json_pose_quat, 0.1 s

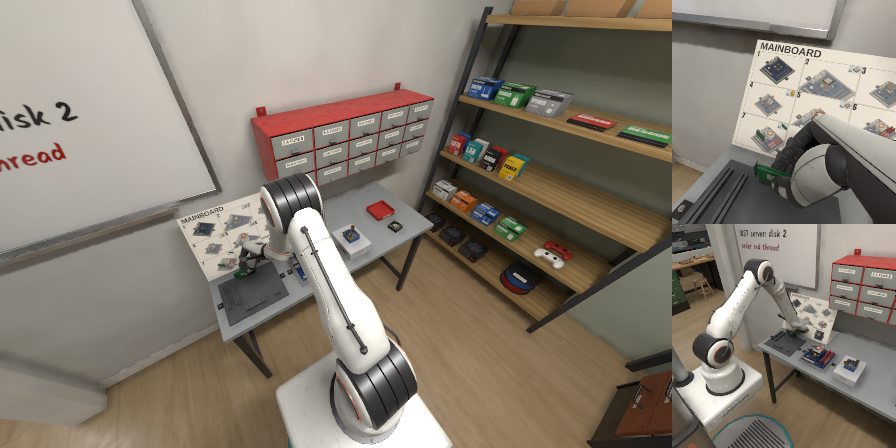R 711 155 47, 6 47 -88, 100 1 8, 4, tips 22 51 176, 34 75 179, 9 76 177, -14 57 90, -30 56 81. Base. Camera 12 114 880, 61 -38 -70, -52 -85 0
{"arm": {"position": [0.711, 0.155, 0.047], "rotation": [0.143, -0.675, -0.697, -0.196], "gripper": 0.004, "thumb": [0.022, 0.051, 0.176], "index": [0.034, 0.075, 0.179], "middle": [0.009, 0.076, 0.177], "ring": [-0.014, 0.057, 0.090], "little": [-0.030, 0.056, 0.081]}, "base": [0.000, 0.000, 0.000]}

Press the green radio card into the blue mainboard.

{"arm": {"position": [0.710, 0.155, 0.053], "rotation": [0.143, -0.674, -0.698, -0.195], "gripper": 0.000, "thumb": [0.023, 0.069, 0.171], "index": [0.031, 0.063, 0.175], "middle": [0.008, 0.069, 0.174], "ring": [-0.014, 0.057, 0.086], "little": [-0.029, 0.057, 0.077]}}
